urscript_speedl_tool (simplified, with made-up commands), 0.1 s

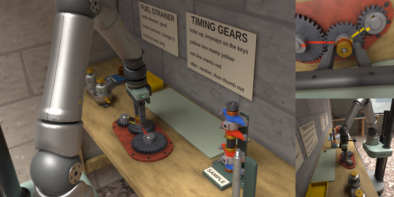R -77 642 1068, 0 100 0, -36 0 93, 38. Camera 701, -4 47 88, 100 8 0

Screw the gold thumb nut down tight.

speedl(in_tool([0.000, 0.000, 0.000, 0.03, 0.01, -1.96]), a=5)
rq_move(166)
